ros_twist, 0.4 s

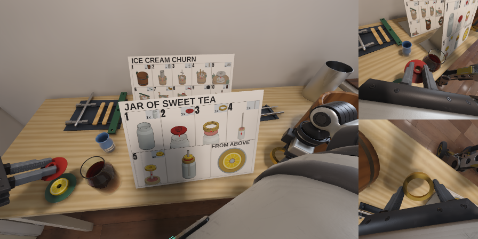R 137 -460 75, 0 0 -100, -37 93 0, 73. L 409 185 170, 25 -75 -61, -95 -32 0, 22. Base. Head -29 49. Camera 108 -37 537, 57 -32 -76, -48 -88 0

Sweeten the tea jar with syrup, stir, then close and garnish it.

right_twist: {linear: {x: 0.000, y: 0.000, z: 0.000}, angular: {x: 0.00, y: 0.00, z: 0.00}}
right_gripper: {position: 0.065}
left_twist: {linear: {x: -0.095, y: -0.072, z: 0.036}, angular: {x: 0.10, y: 0.01, z: -0.30}}
left_gripper: {position: 0.017}
cmd_vel: {linear: {x: 0.000, y: 0.000}, angular: {z: 0.000}}
head: {pan: 0.00, tilt: 0.00}
